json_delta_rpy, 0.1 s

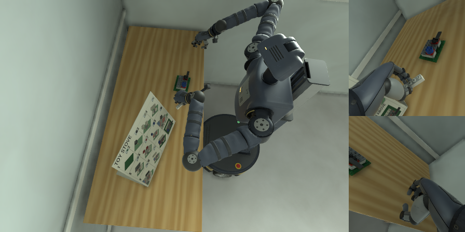R 371 -439 102, 0 0 -100, 100 -7 0, 14, tips 17 27 107, 18 67 108, 7 44 74, -9 40 66, -21 39 60. L 431 11 105, 0 0 -100, -79 61 0, 10, tips 15 -34 124, 23 -59 125, 6 -59 125, -10 -42 56, -22 -41 51. Base. Camera 429 631 1186, 3 -43 -90, -99 -14 4

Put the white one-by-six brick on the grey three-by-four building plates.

{"right": {"grip": 0.15}, "left": {"position": {"x": 5.1, "y": -22.9, "z": -0.2}, "rotation": {"roll": -0.1, "pitch": -0.3, "yaw": 3.3}, "grip": 0.00}}
